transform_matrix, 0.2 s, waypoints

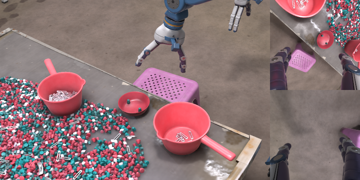R 659 -225 22, 0 0 -100, 0 100 0, 126, tips 0 -75 146, 12 74 147, -12 74 147. L 656 374 166, 19 19 -96, 69 67 27, 126, tips 0 75 145, 12 -74 146, -12 -74 147. Camera 89 1127 891, 51 -55 -66, -78 -62 -8
right matrix: -1.000 0.000 -0.003 0.659 0.000 1.000 0.000 -0.225 0.003 0.000 -1.000 0.022; gripper: 0.126; thumb: 0.000 -0.075 0.146; index: 0.012 0.074 0.147; middle: -0.012 0.074 0.147
left matrix: -0.697 0.691 0.190 0.656 0.717 0.672 0.186 0.374 0.001 0.266 -0.964 0.166; gripper: 0.126; thumb: 0.000 0.075 0.145; index: 0.012 -0.074 0.146; middle: -0.012 -0.074 0.147

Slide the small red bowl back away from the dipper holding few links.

done
